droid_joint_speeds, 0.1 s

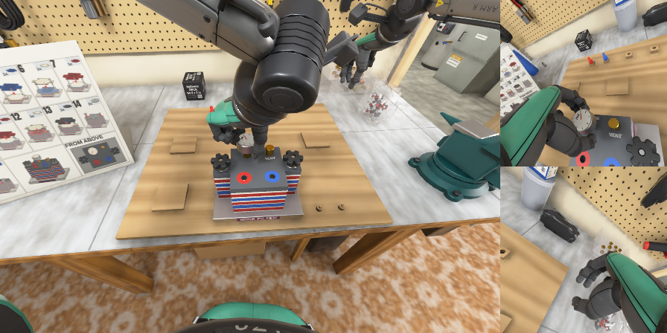R joints 116 37 -114 64 -82 53 -160, 685 -253 144, 0 0 -100, 99 11 0, 22, tips 15 28 125, 24 66 126, 6 66 125, -10 40 66, -21 39 60. L joints 146 15 -117 122 97 -82 136, 387 25 148, 8 -6 -99, -77 -64 -3, 38, tips 15 -22 124, 24 -75 125, 7 -75 125, -10 -40 66, -21 -39 59. Torso joints 291. Base. Head 3 44. Camera 116 4 394, 66 4 -75, 5 -100 0

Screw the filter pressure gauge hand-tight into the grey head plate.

[-0.01, -0.01, 0.00, -0.03, 0.01, 0.00, -0.01, 0.76, 0.000, 0.000, 0.000, 0.000, 0.000, 0.000, 0.000, 0.000, 0.000, 0.000, 0.000, 0.000, 0.000, 0.000, 0.000, 0.01, 0.10, -0.01, 0.06, -0.10, 0.08, -0.09, 0.79, 0.010, -0.092, -0.020, 0.000, 0.047, -0.016, -0.010, 0.043, -0.016, 0.000, 0.000, -0.021, 0.000, 0.000, 0.000, 0.000, 0.000, 0.000, 0.00, 0.00, 0.00]
